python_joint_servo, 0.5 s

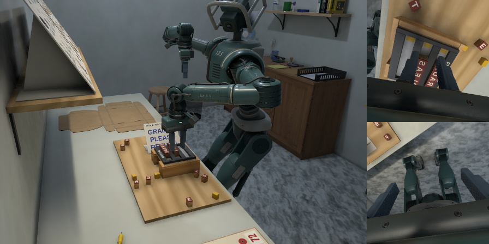R joints 106 24 -74 125 -65 99 -76, 272 -50 289, 0 0 -100, 0 -100 0, 110. L joints 65 92 -72 120 88 -84 -37, 331 419 119, 0 0 -100, 91 42 0, 32. Torso joints 382. Base. Camera 386 1398 628, -7 -92 -39, -100 7 1
right.servo_j([1.842, 0.425, -1.294, 2.177, -1.141, 1.736, -1.319])
right.gripper.move(0.110)
left.servo_j([1.142, 1.614, -1.256, 2.093, 1.528, -1.462, -0.648])
left.gripper.move(0.032)
torso.move(0.382)
base.move(0.000, 0.000, 0.000)

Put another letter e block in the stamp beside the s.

left.servo_j([1.060, 1.741, -1.311, 1.801, 1.597, -1.314, -0.275])
